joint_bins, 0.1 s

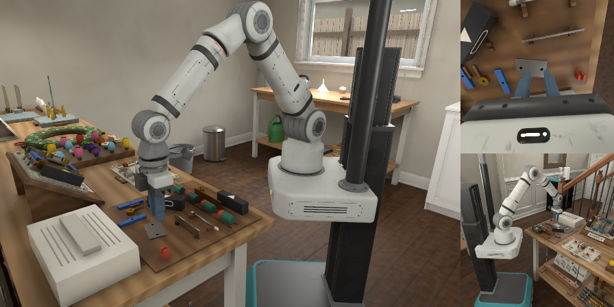R joints -41 35 99 0 45 2, 476 366 58, 1 0 -100, -64 77 0, 25. Torso joints 406. Base. Camera 257 1040 459, 5 -94 -33, -100 -6 0

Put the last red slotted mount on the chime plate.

119 132 121 127 130 139 57 128 128 128 128
